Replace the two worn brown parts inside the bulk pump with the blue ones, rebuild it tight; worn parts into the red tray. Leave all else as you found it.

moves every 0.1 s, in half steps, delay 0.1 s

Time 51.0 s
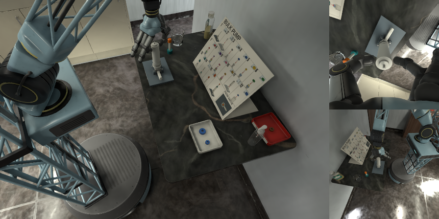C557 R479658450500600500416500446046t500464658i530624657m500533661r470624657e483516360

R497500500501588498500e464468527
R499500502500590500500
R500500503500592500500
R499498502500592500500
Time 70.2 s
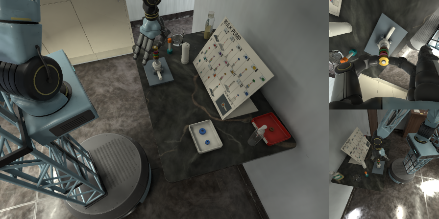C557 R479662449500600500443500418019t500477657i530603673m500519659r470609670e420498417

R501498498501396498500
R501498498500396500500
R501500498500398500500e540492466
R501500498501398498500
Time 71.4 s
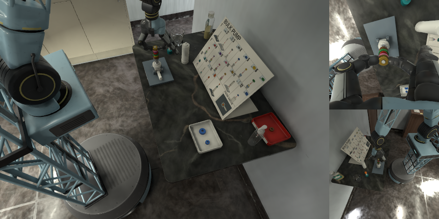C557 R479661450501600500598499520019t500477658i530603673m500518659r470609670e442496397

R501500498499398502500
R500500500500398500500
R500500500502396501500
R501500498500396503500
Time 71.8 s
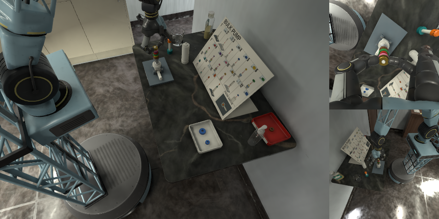C557 R479661450500600500555500584019t500477658i530603673m500518660r470609670e449497391

R501500498499398502500
R501500498500400500500e541512464
R501500498502400501500
R501498498499402502500
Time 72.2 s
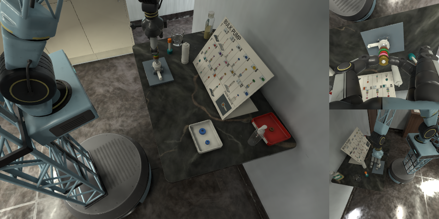C557 R479661450500600500480500598019t500477658i530603673m500519660r470609670e457499383

R501498498499402502500
R501498498499402502500
R503498497500402503500
R503498497500402500500
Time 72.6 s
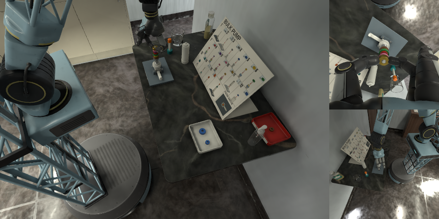C557 R478661450500600500418500557019t500477658i530603673m500519660r470609670e466503377

R503498497500404500500e544524464
R503498497499406502500
R503498497500406503500
R503498497499406502500
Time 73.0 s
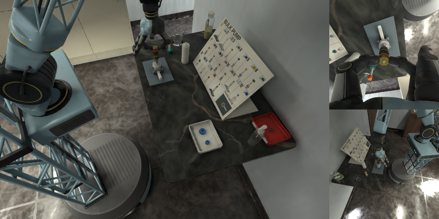C557 R478660450500600500401500487019t500477658i530603673m500519660r470609670e475509369

R503498497500406500500
R504498495500408500500
R504498495499410502500
R505498497499412502500e541540464
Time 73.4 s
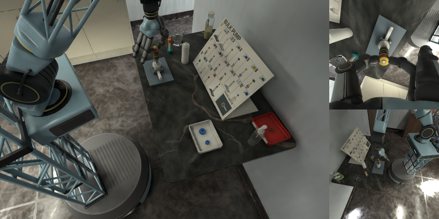C557 R479660450501600500434500425019t500477658i530603673m500519660r470609670e483515363

R505498497500414503500
R504498495500418503500t500510494i500504497m500482490r500499500
R504498495500448500500t500504498i500502499m500492497
R504498495500482500500t500500499i500501500m500500501r500501500
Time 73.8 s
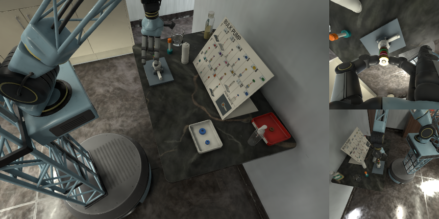C557 R479660450501600500484500401019t500477658i530602674m500519660r470607671e489522357

Rt500500499m500501500r500501500
Rt500500499r500501500
Ri500499500m500501499
Rt500499499i500502499m500503499r500502499
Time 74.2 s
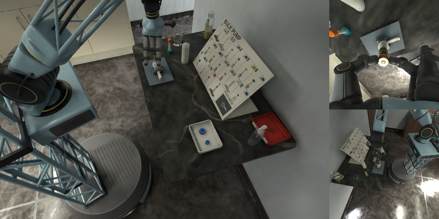C557 R480660450501600500485500401023t500474658i530603673m500521661r470609670e489523357

Rt500495500i500508495m500507499r500506496
Ri500515490m500505500r500507495
Rt500496500i500509493
Rt500499500i500512490r500507495
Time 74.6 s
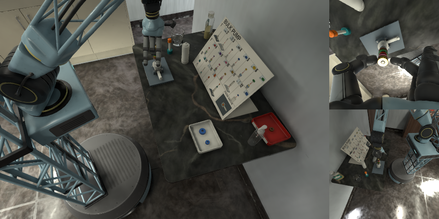C557 R480660449500600500485500401032t500470658i530613667m500526660r470615665e489523357

Rt500501500r500506495
Ri500511491
Ri500508493r500505496
Ri500507494r500505496
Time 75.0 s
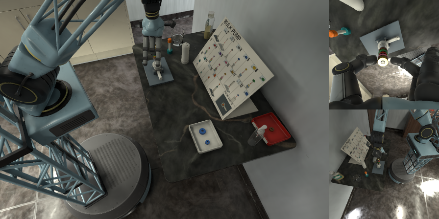C557 R479660449500600500485500401032t500471658i530619662m500526660r470619662e489523357

R500500500500504500500r500505496
R500498500500532500500i500503497r500504496
R499498502500566500500i500505496
R497498500500584500500e469466523
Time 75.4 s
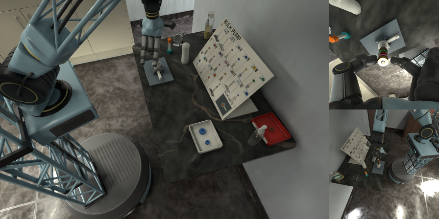C557 R479660450500600500460500408032t500471658i530619662m500526660r470624658e487519359

R497498500501590498500
R499498502501590498500i500505496
R499498502500592500500e465470528
R500498503500594500500i500502498
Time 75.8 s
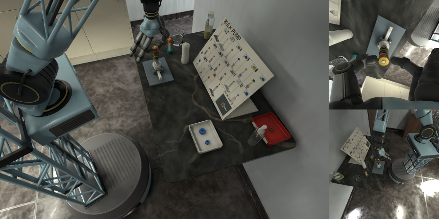C557 R479660450500600500410500456032t500471658i530624658m500526660r470625657e479512365

R499498502500592500500
R499498502498592499500
R500500500498594499500
R500498500500596500500
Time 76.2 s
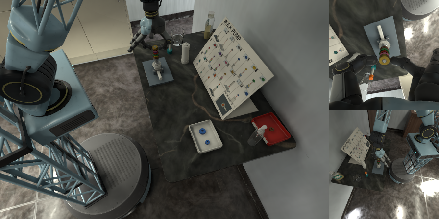C557 R479660450500600500403500526032t500471658i530625657m500526660r470625657e470505373

R499498502500596500500e462478525
R500498500501598498500
R500500500500598500500
R500498500500598500500
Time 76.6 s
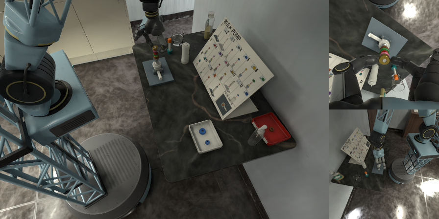C557 R479660450500600500448500585032t500471658i530625657m500526660r470625657e461500379

R502498501498596499500
R500498500498598499500
R498498499500600500500
R501498498500602500500e469490523
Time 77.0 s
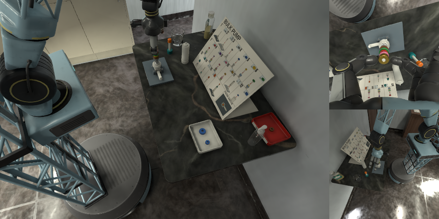C557 R479660450500600500521500598032t500471658i530625657m500526660r470625657e452497386

R501498498500602500500
R500498500500602500500
R500498500500602500500
R501498498501602498500
